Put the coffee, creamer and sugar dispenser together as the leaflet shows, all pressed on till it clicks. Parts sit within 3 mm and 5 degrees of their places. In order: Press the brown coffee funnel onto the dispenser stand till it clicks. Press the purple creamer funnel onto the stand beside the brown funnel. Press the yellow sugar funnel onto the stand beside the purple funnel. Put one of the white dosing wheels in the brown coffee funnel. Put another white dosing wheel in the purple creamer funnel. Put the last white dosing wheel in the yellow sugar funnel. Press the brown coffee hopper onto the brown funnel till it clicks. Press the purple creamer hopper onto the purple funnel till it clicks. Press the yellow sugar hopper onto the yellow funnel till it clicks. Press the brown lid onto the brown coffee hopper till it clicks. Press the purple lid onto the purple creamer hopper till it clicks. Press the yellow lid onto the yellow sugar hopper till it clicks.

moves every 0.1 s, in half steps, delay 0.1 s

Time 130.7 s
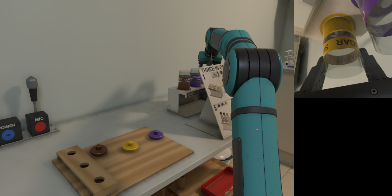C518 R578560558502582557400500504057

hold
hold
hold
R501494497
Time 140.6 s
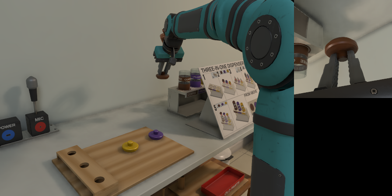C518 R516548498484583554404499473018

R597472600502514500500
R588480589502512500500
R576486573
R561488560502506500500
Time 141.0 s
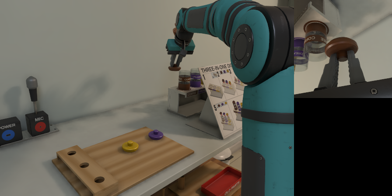C518 R530543514488582555402500480018

R545492544502504500500
R531494527500504500500
R519496515
R509496505
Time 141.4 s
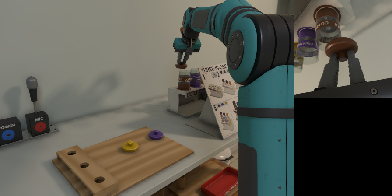C518 R538542522490582556401500483018

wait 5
R499496496
hold
hold
R506496501
R514498508
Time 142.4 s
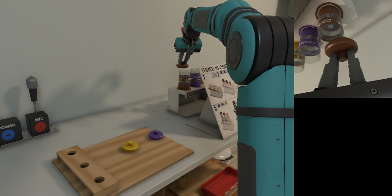C518 R539542523491582556401500483018

R523504516
R528512521
R524520518502500500500
R516526511
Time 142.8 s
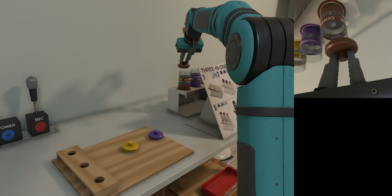C518 R542543525490582556401500483018

R509526503
R504526497
R500528500
R500530502
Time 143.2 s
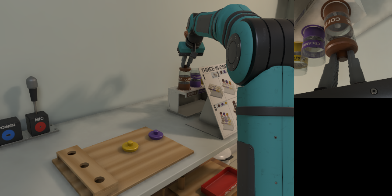C518 R544547527491582556401500483018

R499530504
R499536508
R498540509
R498542509
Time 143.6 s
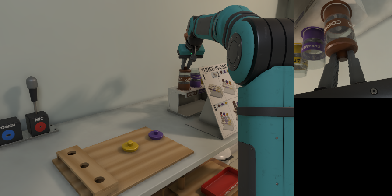C518 R544549527491581558401500484018

hold
R498540509
R499526504
R500512500
R500502498
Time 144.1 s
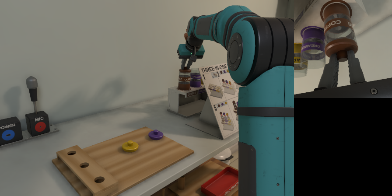C518 R544549527491580559401500484018

R501496494
R501494494
hold
hold
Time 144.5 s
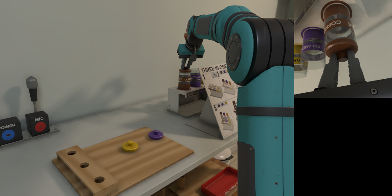C518 R544549527491582557401500484018

hold
R499494496498500500517
hold
R499494496
hold
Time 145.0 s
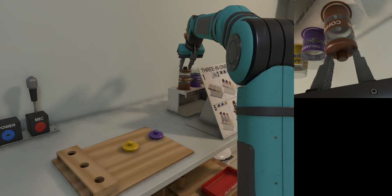C518 R544548527491582556401500484035

R501492494
R503486491
R501474484
R499460472
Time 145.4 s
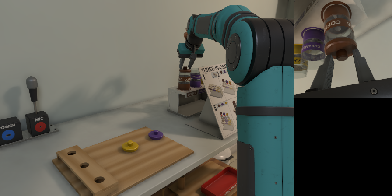C518 R544548527491582556401500484035

R491450449502498500500
R480446422
R467454396502496500507
R456466376500496500500
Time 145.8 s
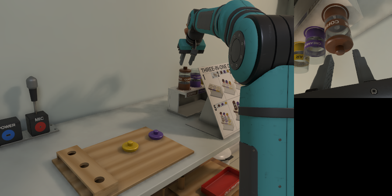C518 R543542521491582556401500483035

R448486363500496500500
R444506360500494500500
R442526360500494500500
R444544365500494500500
